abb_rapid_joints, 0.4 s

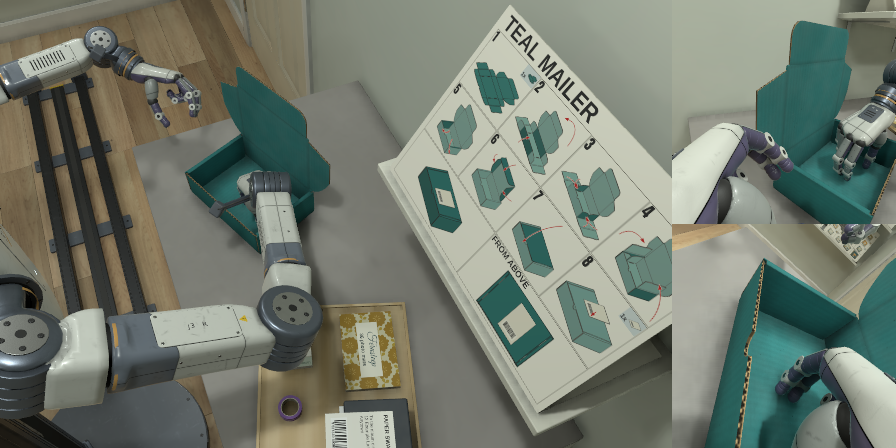R joints 64 24 -88 81 79 -42 -19, 545 20 17, 1 0 -100, 30 95 1, 53, tips 16 13 124, 23 80 125, 6 81 125, -10 40 66, -21 39 59. L joints 26 52 -27 80 121 -61 -29, 540 266 126, -19 -71 -67, -86 46 -24, 49, tips 15 -15 124, 23 -78 125, 6 -79 125, -10 -41 66, -21 -39 60. Torso joints 747. Base. Camera 170 -659 1096, 37 41 -83, 74 -67 0
T_ROB_R: MoveAbsJ [63.6,23.7,-88.4,81.1,78.9,-41.7,-19.3], vmax, fine, tool0;
T_ROB_R: g_MoveTo 52.5;
T_ROB_R: Set_thumb [15.8,13.0,124.4];
T_ROB_R: Set_index [23.4,80.0,125.5];
T_ROB_R: Set_middle [5.9,80.9,125.2];
T_ROB_R: Set_ring [-10.2,40.3,66.2];
T_ROB_R: Set_little [-21.0,39.3,59.4];
T_ROB_L: MoveAbsJ [25.7,52.1,-26.8,79.9,120.6,-61.1,-29.0], vmax, fine, tool0;
T_ROB_L: g_MoveTo 49.1;
T_ROB_L: Set_thumb [14.9,-14.6,124.2];
T_ROB_L: Set_index [23.4,-78.4,125.3];
T_ROB_L: Set_middle [6.1,-79.0,124.8];
T_ROB_L: Set_ring [-10.3,-40.6,66.1];
T_ROB_L: Set_little [-21.4,-38.9,59.6];
Set_torso [747.3];
Set_base [0.0,0.0,0.0];

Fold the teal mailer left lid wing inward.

T_ROB_R: MoveAbsJ [62.0,23.3,-88.7,79.3,79.6,-40.1,-21.6], vmax, fine, tool0;
T_ROB_R: g_MoveTo 37.5;
T_ROB_R: Set_thumb [13.7,17.9,124.3];
T_ROB_R: Set_index [24.2,81.0,125.6];
T_ROB_R: Set_middle [6.3,81.5,125.6];
T_ROB_R: Set_ring [-10.2,40.3,66.5];
T_ROB_R: Set_little [-21.4,39.2,59.0];
T_ROB_L: MoveAbsJ [27.5,49.9,-27.5,73.9,124.3,-55.3,-18.9], vmax, fine, tool0;
T_ROB_L: g_MoveTo 49.2;
T_ROB_L: Set_thumb [14.9,-14.9,124.0];
T_ROB_L: Set_ring [-10.3,-40.6,66.2];
T_ROB_L: Set_little [-21.0,-39.3,59.1];
Set_torso [746.5];
